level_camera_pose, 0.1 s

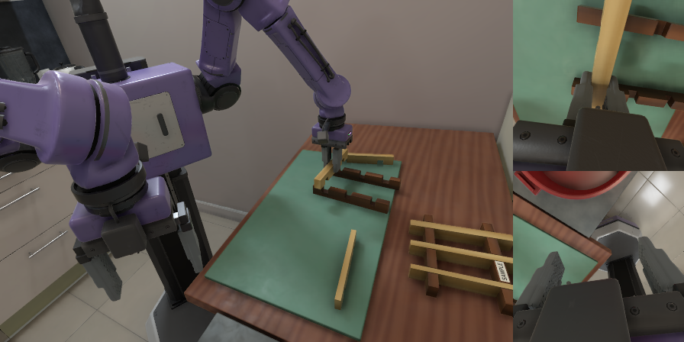R -171 283 247, 0 100 0, -96 0 -29, 94. L 154 435 698, 0 100 0, 80 0 -60, 18. Base. Camera 520, -7 52 85, 99 14 0
R457571312500600500404500471094 L539609425500600500580500440018 B500500500

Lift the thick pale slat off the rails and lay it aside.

L536607409500600500580500440000
